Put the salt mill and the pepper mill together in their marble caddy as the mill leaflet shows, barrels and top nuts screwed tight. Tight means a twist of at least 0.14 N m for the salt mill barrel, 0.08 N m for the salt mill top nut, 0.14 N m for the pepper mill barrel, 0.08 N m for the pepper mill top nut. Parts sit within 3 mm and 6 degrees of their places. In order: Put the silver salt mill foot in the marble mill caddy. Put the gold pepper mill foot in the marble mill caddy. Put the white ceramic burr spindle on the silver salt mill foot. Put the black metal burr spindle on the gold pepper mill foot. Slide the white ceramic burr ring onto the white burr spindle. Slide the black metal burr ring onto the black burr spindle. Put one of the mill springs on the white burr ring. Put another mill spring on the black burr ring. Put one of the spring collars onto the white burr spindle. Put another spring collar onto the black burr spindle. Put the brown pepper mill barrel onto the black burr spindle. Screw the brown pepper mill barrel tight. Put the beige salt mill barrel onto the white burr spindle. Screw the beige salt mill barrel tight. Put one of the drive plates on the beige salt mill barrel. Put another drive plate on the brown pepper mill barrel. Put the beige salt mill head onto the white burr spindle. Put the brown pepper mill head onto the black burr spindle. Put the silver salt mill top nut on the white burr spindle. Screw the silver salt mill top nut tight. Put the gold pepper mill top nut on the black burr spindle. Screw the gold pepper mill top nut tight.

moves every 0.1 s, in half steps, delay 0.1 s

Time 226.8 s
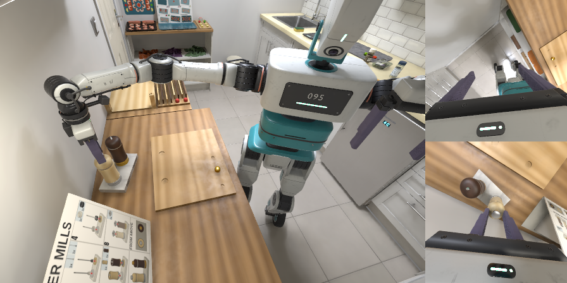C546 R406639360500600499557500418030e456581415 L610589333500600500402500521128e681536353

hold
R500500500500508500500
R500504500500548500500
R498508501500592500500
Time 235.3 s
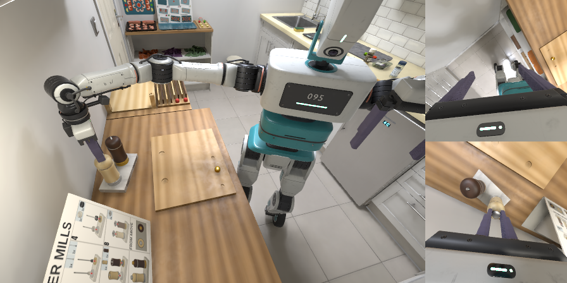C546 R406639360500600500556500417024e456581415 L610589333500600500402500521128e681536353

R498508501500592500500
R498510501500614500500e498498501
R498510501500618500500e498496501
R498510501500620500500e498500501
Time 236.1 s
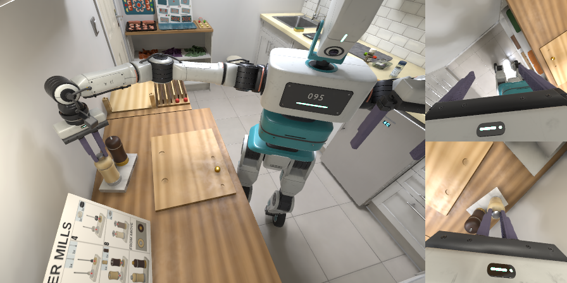C546 R406640360500600500424500435024e456581415 L611589333500600500402500521128e681536353

R498510501500620500500
R496510502500618500500e500494500
R496508502499610498500
R498504501500570500500
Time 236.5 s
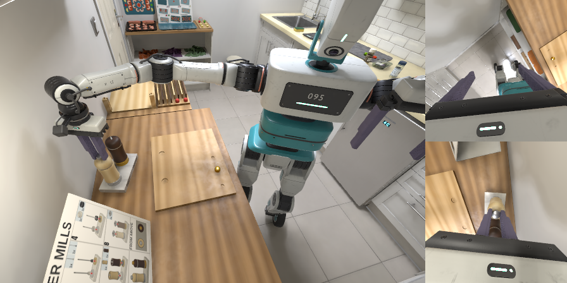C546 R406640360500600500402500518024e456581415 L611589333500600500402500521128e681536353

R500500500500526500517
hold
hold
R500498500
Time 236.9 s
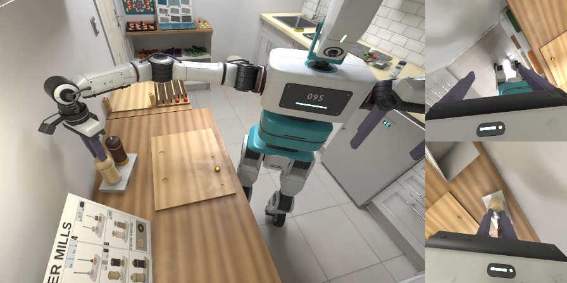C546 R405640360500600500412500547024e456580415 L610589333500600500402500521128e681536353

hold
R500500500
hold
hold
R500500500500450500500
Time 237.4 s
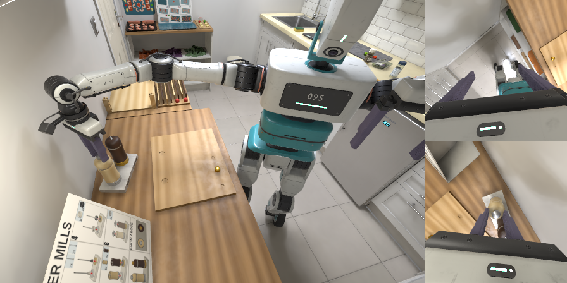C546 R405639360500600500412500547041e456580415 L610589333500600500402500521128e681536353

R500502500500402500500
R500502500500384500500
R500500500500382500500
R500500500500382500500
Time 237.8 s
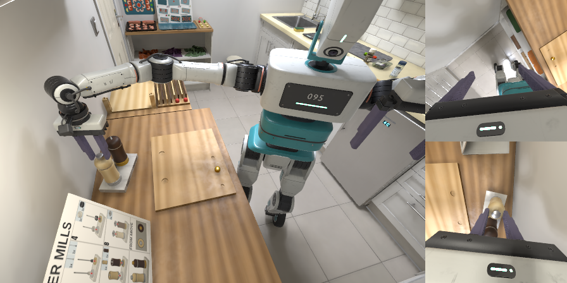C546 R405640360500600500402500480041e456581415 L610589333500600500402500521128e681536353

R500500500500382500500
R501500502500382500500
R500500500500382500500e501496502
R500500500501382502500
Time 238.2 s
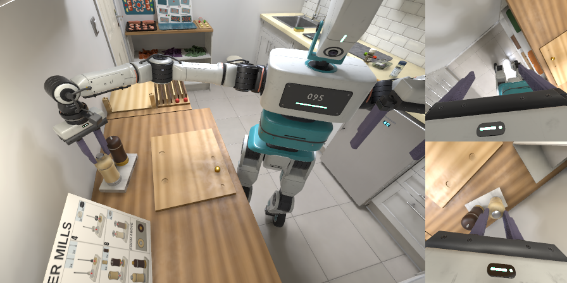C546 R405640361500600499464499407041e456581416 L610589333500600500402500521128e681536353

R500500500501382502500
R500502500502382499500
R500500500502390499472
R502500499500432500500
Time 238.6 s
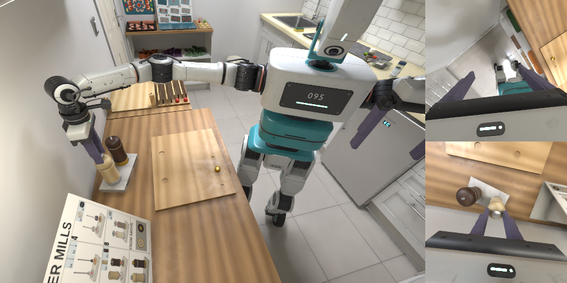C546 R405640361500600500540500408041e456581415 L610589333500600500402500521128e681536353

R500500500500476500500
hold
hold
hold
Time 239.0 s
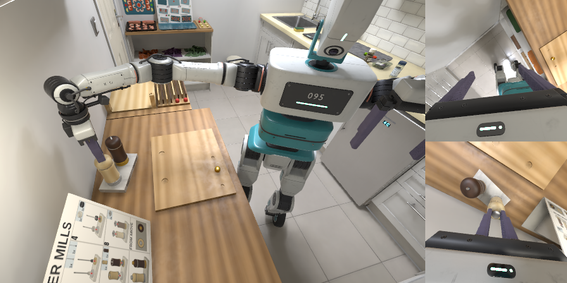C546 R405640360500600500558500418025e456581415 L610589333500600500402500521128e681536353

R500500500500508500500
R500504500500550500500
R498508501500594500500
R498508501500614500500e501496502
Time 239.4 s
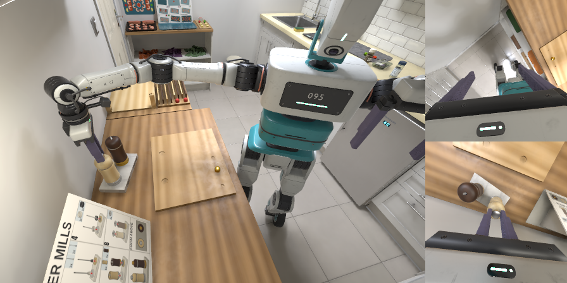C546 R406640360500600500525500403025e456582415 L611589333500600500402500521128e681536353

R498508501500618500500
R498508501500620500500
R496508502500620500500
R496508502500620500500
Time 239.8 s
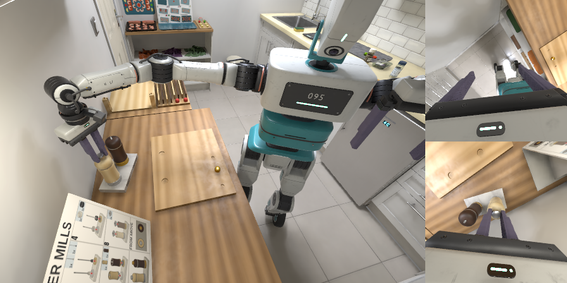C546 R406640360500600500450500413025e456581415 L611589333500600500402500521128e681536353

R498508501500618500500
R498508501500618500500
R496510502500620500500
R496508502500620500500e501496502
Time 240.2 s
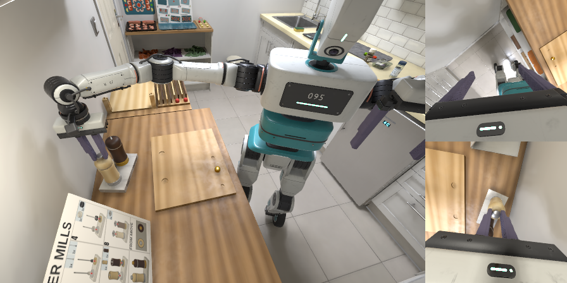C546 R406640360500600500400500495025e456581415 L611589333500600500402500521128e681536353

R498508501500612500500
R498504501500570500500
R498500501500526500516
R500500500
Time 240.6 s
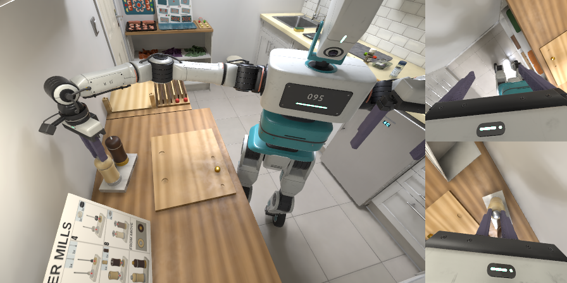C546 R405640360500600500411500546025e456581415 L610589333500600500402500521128e681536353

R500498500
hold
hold
hold
hold
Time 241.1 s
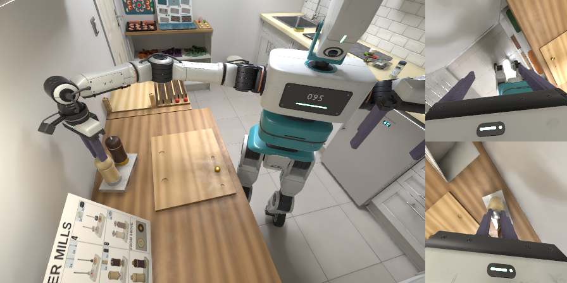C546 R405640361500600500412500547040e456581415 L610589333500600500402500521128e681536353

hold
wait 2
R500502500500450500500
R500502500500400500500
R501502502500384500500
